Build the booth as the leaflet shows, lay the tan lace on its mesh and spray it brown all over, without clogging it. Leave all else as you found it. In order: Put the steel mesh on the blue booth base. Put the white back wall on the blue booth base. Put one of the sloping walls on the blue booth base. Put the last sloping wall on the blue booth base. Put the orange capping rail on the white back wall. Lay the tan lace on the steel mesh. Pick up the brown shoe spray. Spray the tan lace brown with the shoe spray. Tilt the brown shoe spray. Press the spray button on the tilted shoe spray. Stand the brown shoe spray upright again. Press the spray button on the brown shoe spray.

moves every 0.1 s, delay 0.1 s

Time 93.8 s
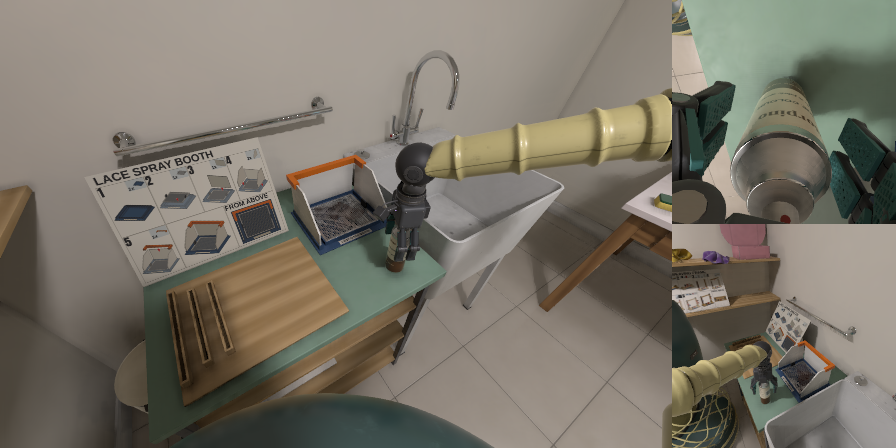C543 R540626366501600499491501600085e638525313

R501457498e503485486
R504456498501500500500e506485482
R507457496502500499500e508486480
R510458494503500499500e511488477
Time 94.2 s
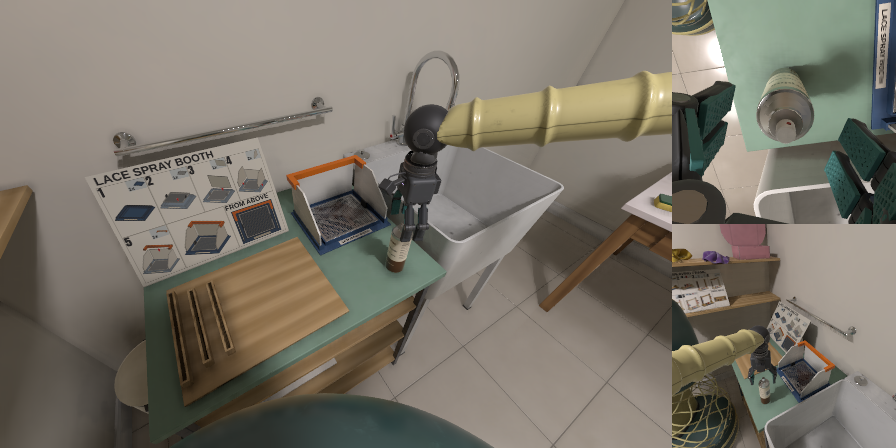C543 R542607365501600501492499600085e641519306

R513458493504500500500
R516460493507500501500
R516461493511500501500
R514467495517500500500e520498466
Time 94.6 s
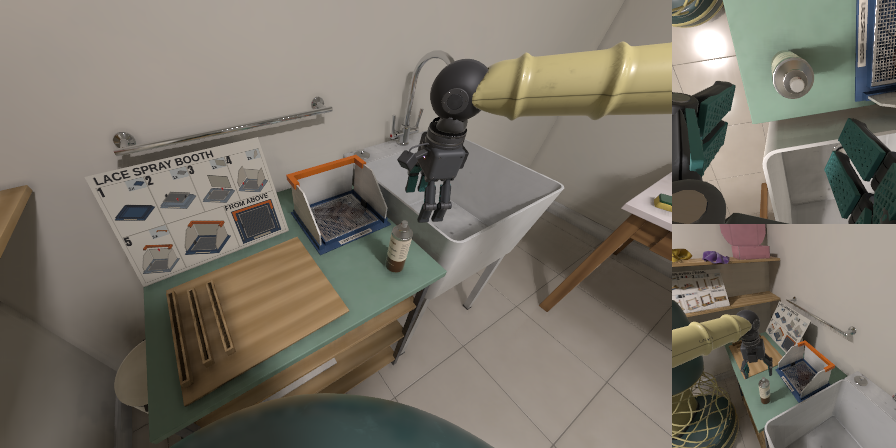C543 R548589363500599510492490599085e647514294

R510476498520500500500e520503470
R505487499513500500500
R501496500504500500500
hold
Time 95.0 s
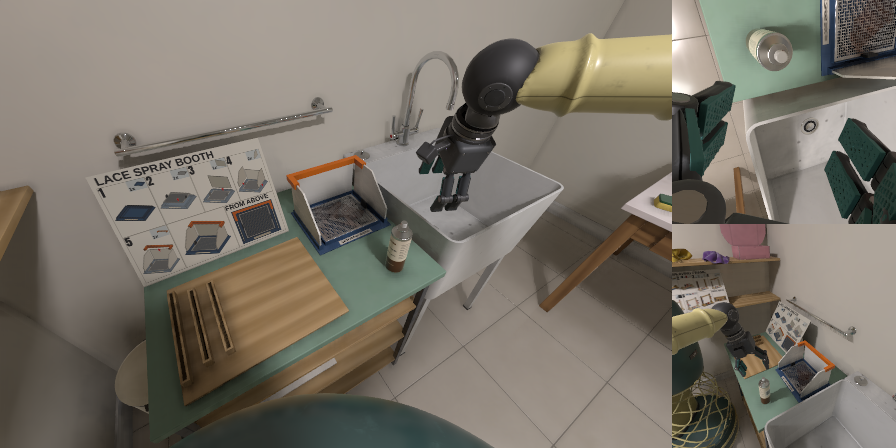C543 R552580362499595532492468595085e654514282

hold
hold
hold
hold
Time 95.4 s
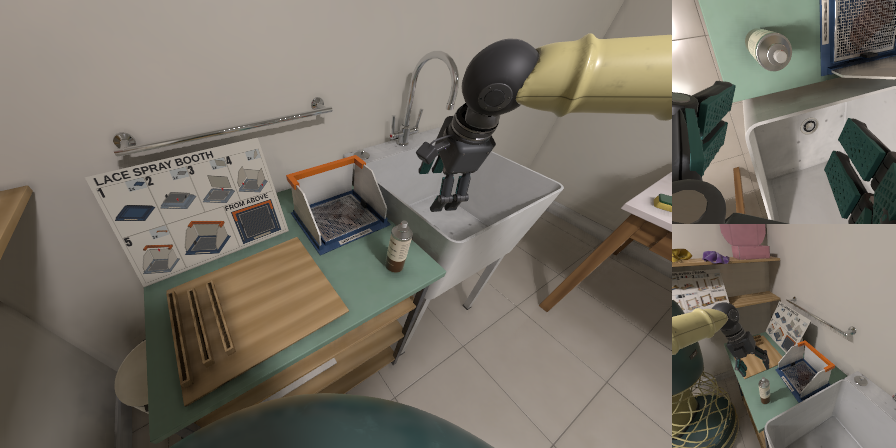C543 R552580362499595531492469595085e654514282

hold
hold
hold
hold
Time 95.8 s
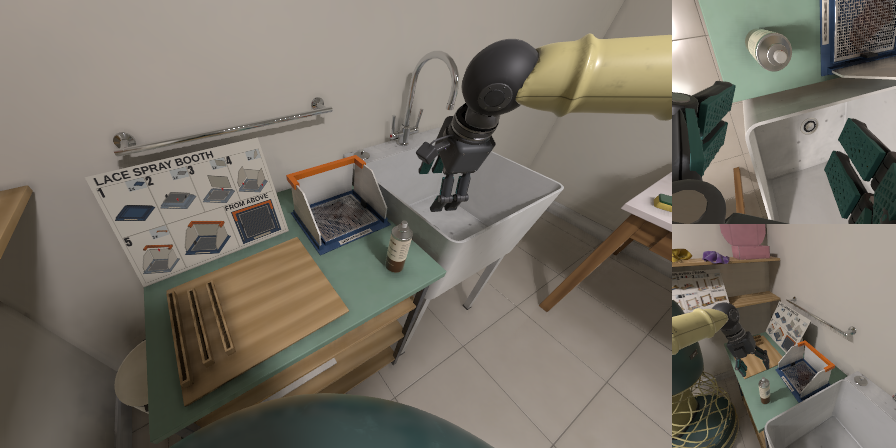C543 R552580362499595531492469595085e655514282

hold
hold
hold
hold
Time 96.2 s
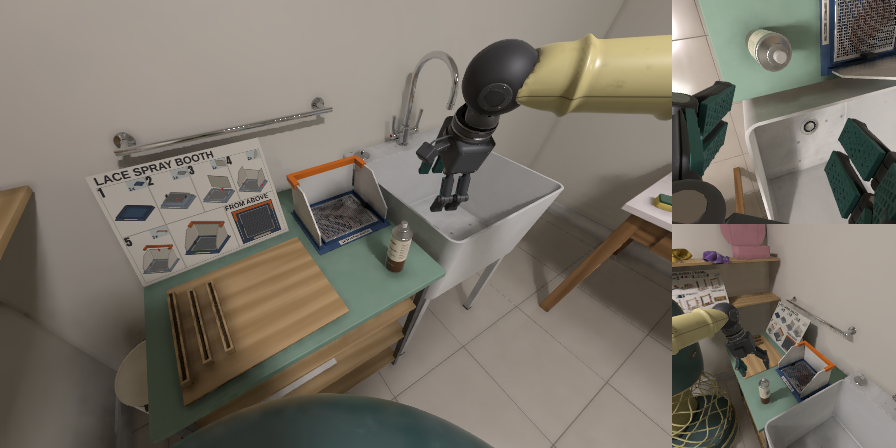C543 R552580362499595531492469595085e655514282

done
